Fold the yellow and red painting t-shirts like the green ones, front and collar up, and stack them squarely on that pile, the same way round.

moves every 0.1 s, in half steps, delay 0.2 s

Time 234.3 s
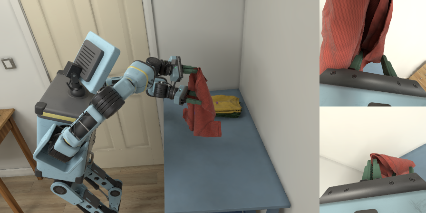C535 R526655540592530526505555416004e436636460 L533690532594514469468500405050e452704617

L500500500500500500503
L502500500500500500503
hold
L500500500500500500497
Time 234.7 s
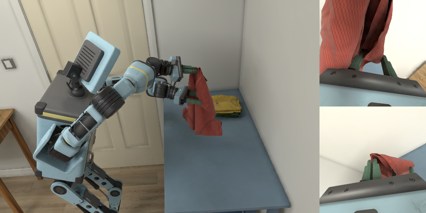C535 R526655540592530526505555416004e436636460 L533690532594514469468500405052e452704617

hold
hold
hold
hold
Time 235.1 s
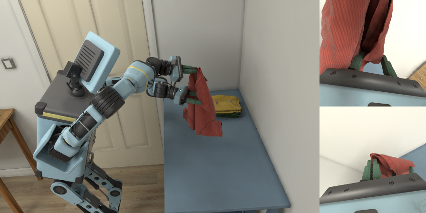C535 R526655540592530526505555416004e436636460 L533690532594514469468500405050e452704617

hold
L500500500500500500503
L500500500500500500503
L500500500500500500497
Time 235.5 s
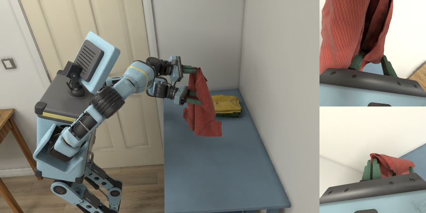C535 R526655540592530526505555416004e436636460 L533690532594514469468500405050e452704617

hold
hold
hold
hold
